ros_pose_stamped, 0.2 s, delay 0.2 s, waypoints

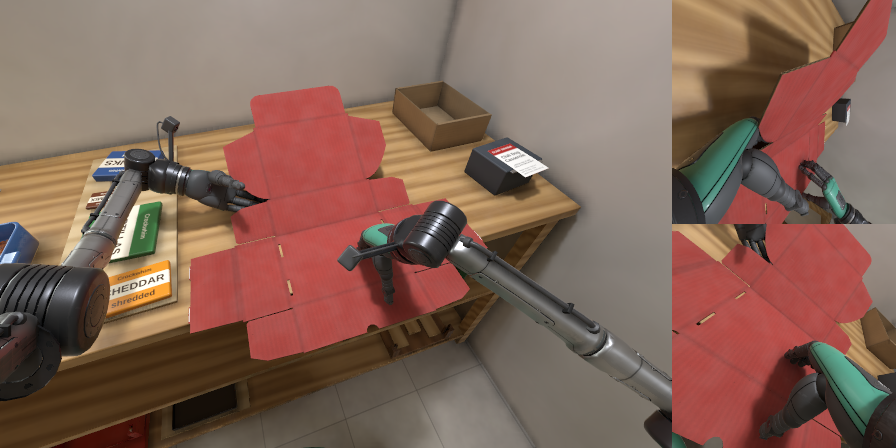R 432 -53 872, -7 -1 -100, 93 36 -7, 96, tips 15 -12 123, 21 106 124, 4 105 126, -13 107 122, -28 104 102. L 575 189 939, -34 -94 7, -61 28 74, 96, tips 15 12 123, 21 -106 124, 4 -107 126, -13 -107 122, -28 -104 102. Base. Head 3 43. Camera 113 3 1344, 68 3 -73, 5 -100 0
right_pose: {position: {x: 0.4325, y: -0.0533, z: 0.8721}, orientation: {x: -0.564, y: -0.825, z: 0.024, w: 0.025}}
right_gripper: {position: 0.0960}
right_thumb: {thumb_x: 0.0150, thumb_y: -0.0120, thumb_z: 0.1229}
right_index: {index_x: 0.0210, index_y: 0.1060, index_z: 0.1241}
right_middle: {middle_x: 0.0039, middle_y: 0.1049, middle_z: 0.1262}
right_ring: {ring_x: -0.0125, ring_y: 0.1067, ring_z: 0.1216}
right_little: {little_x: -0.0281, little_y: 0.1044, little_z: 0.1022}
left_pose: {position: {x: 0.5748, y: 0.1891, z: 0.9392}, orientation: {x: 0.586, y: -0.348, z: 0.139, w: 0.719}}
left_gripper: {position: 0.0960}
left_thumb: {thumb_x: 0.0150, thumb_y: 0.0121, thumb_z: 0.1230}
left_index: {index_x: 0.0213, index_y: -0.1056, index_z: 0.1242}
left_middle: {middle_x: 0.0036, middle_y: -0.1066, middle_z: 0.1256}
left_ring: {ring_x: -0.0125, ring_y: -0.1069, ring_z: 0.1215}
left_little: {little_x: -0.0281, little_y: -0.1044, little_z: 0.1022}
base: {forward: 0.0000, left: 0.0000, turn_left: 0.000}
head: {pan: 0.045, tilt: 0.745}

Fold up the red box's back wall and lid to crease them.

right_pose: {position: {x: 0.4292, y: -0.0526, z: 0.8539}, orientation: {x: -0.569, y: -0.819, z: 0.052, w: 0.049}}
right_thumb: {thumb_x: 0.0149, thumb_y: -0.0113, thumb_z: 0.1229}
right_index: {index_x: 0.0211, index_y: 0.1056, index_z: 0.1243}
right_middle: {middle_x: 0.0069, middle_y: 0.1129, middle_z: 0.1262}
right_ring: {ring_x: -0.0126, ring_y: 0.1067, ring_z: 0.1216}
right_little: {little_x: -0.0282, little_y: 0.1043, little_z: 0.1022}
left_pose: {position: {x: 0.5628, y: 0.1787, z: 0.9585}, orientation: {x: 0.577, y: -0.400, z: 0.154, w: 0.696}}
left_thumb: {thumb_x: 0.0150, thumb_y: 0.0120, thumb_z: 0.1231}
left_index: {index_x: 0.0223, index_y: -0.1005, index_z: 0.1259}
left_middle: {middle_x: 0.0036, middle_y: -0.1064, middle_z: 0.1257}
base: {forward: -0.0003, left: 0.0004, turn_left: 0.000}
